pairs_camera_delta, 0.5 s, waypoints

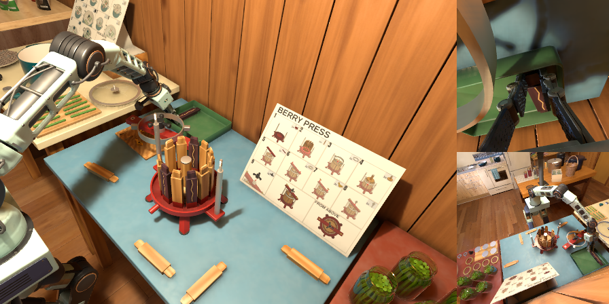R -231 -146 1282, 25 46 85, -74 -48 47, 22. Base. Camera 787, 7 -75 -66

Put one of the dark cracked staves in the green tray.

position x=-1 y=+7 z=+6 rotation rx=+0.2 ry=+0.2 rz=-0.1 grip=+10
